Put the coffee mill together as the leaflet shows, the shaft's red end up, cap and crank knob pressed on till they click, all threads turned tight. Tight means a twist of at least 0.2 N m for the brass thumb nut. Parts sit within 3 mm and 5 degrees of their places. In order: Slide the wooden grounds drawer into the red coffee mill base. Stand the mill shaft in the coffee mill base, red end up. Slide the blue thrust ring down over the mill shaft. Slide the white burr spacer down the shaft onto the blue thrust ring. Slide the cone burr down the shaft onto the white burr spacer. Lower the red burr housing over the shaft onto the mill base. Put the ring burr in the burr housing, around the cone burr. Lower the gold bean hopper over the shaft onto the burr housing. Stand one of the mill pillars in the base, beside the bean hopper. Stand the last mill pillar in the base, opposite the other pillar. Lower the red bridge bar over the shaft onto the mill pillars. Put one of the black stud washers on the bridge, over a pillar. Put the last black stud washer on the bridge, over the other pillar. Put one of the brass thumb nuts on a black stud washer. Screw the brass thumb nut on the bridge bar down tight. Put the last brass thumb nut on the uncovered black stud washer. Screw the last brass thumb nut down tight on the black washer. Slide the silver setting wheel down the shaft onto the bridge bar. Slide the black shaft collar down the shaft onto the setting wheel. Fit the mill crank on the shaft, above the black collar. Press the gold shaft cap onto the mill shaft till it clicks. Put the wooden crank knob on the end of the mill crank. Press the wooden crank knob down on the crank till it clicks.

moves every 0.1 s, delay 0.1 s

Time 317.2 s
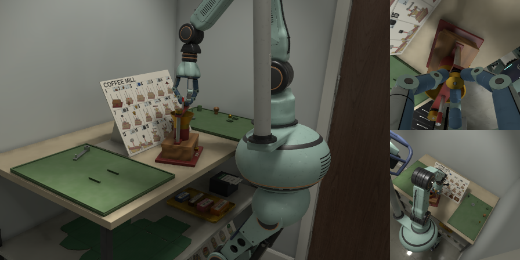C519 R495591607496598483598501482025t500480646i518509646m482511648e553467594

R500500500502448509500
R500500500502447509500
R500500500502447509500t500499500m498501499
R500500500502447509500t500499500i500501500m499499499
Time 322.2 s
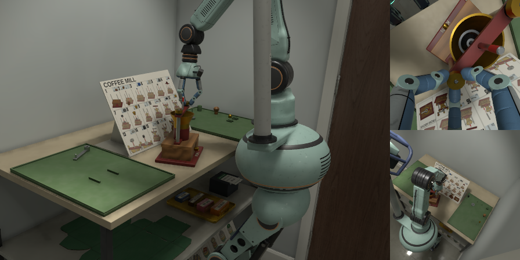C519 R496591607496599484405501532019t500483646i517508647m486507645e553467594

R499499499497550492500
R499499499497550492500
R498499499498550491500
R498499499498550491500
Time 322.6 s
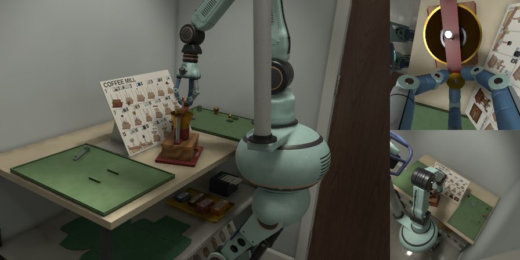C519 R496591607496599484446512584019t500482646i517508647m486508645e553467594

R498499500498550492500
R498499500498551492500
R497499500498551492500t501521488i469489480m521487487
R497499501498550492500
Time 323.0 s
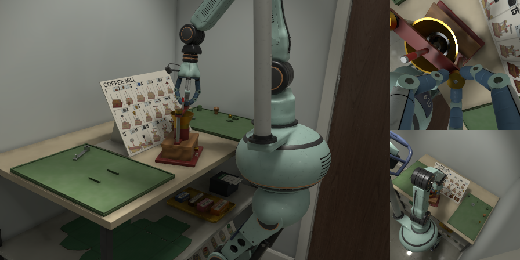C519 R496591607496599484521517596019t500483646i517503646m488512645e553467594

R499500501498549492500t501521488i469494481m520481485
R500500501498547492500t501521488i469498482m518477485
R501500501498530495500t501520488i468501483m516474485
Rt501520488i468502483m515472485
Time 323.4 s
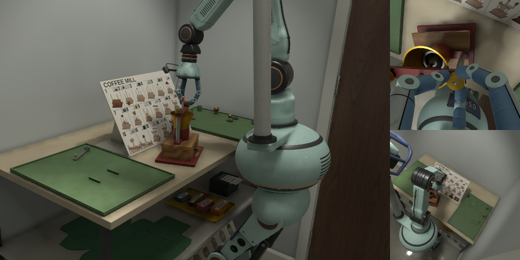C519 R495591606496598483574514566019t500483645i517500644m490516645e553467594

R501500501500502500500t501520489i467503483m515471485
Rt501520489i467504483m514470485
Rt501520488i466505482m514469484
R501500501t501516492i473502487m514477488
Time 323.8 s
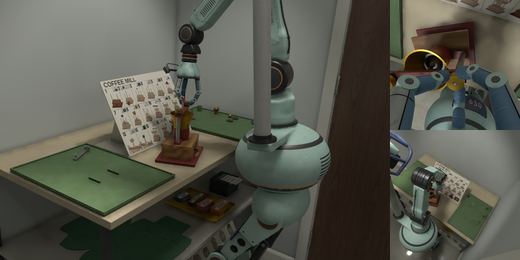C519 R495591607496599483575514564019t500483645i516501645m488515646e553467594

Rt500505498i492499497m505493497
Rt500499500i501500500m500501500
Rt500497500i503501500m498502500
Rt500496500i503503500m496502500
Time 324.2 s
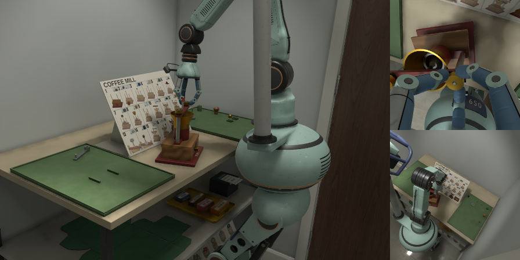C519 R495591607496598483575514564024t500480646i519500645m488516646e553467594

hold
Ri502502500
Rt500500499i502502500
R500499500t500499500i501505501m497498500
R500493501i500507501m496496500
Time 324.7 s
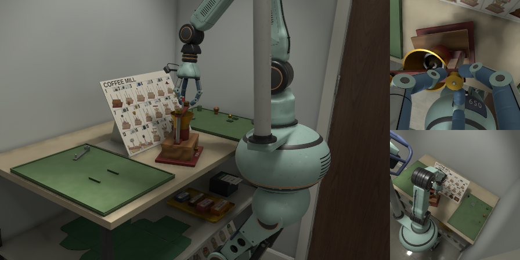C519 R495591607496598483575514564029t500478646i522503645m484517646e553467594

R500487502t500498501i500507502m496496501
R501485503i500505501m497497501
R501488502
R500494501i500502500m499499500
